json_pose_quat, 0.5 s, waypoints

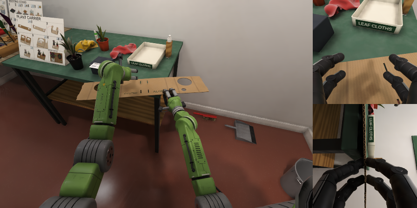R 718 -138 872, 98 17 -8, 8 1 100, 0, tips 18 -5 145, 18 7 145, -18 7 146, -18 -5 146. L 816 77 945, 80 -14 -59, -18 -98 0, 79, tips 18 50 147, 18 -45 147, -18 -45 147, -18 44 147. Base. Head -6 45. Camera 115 -9 1407, 70 -8 -71, -11 -99 0
{"right": {"position": [0.718, -0.138, 0.872], "rotation": [0.435, 0.477, 0.560, 0.519], "gripper": 0.000, "thumb": [0.018, -0.005, 0.145], "index": [0.018, 0.007, 0.145], "middle": [-0.018, 0.007, 0.146], "ring": [-0.018, -0.005, 0.146]}, "left": {"position": [0.816, 0.077, 0.945], "rotation": [0.041, 0.887, -0.078, 0.454], "gripper": 0.079, "thumb": [0.018, 0.050, 0.147], "index": [0.018, -0.045, 0.147], "middle": [-0.018, -0.045, 0.147], "ring": [-0.018, 0.044, 0.147]}, "base": [0.000, 0.000, 0.000], "head": [-0.111, 0.792]}

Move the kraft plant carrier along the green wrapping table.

{"right": {"position": [0.717, -0.139, 0.863], "rotation": [0.444, 0.469, 0.555, 0.524], "thumb": [0.018, 0.024, 0.125], "index": [0.018, -0.035, 0.110], "middle": [-0.018, -0.038, 0.109], "ring": [-0.018, 0.039, 0.109]}, "left": {"position": [0.832, 0.074, 0.929], "rotation": [0.040, 0.891, -0.079, 0.446], "gripper": 0.081, "thumb": [0.018, 0.048, 0.147], "index": [0.018, -0.049, 0.147], "middle": [-0.018, -0.049, 0.147], "ring": [-0.018, 0.048, 0.147]}}
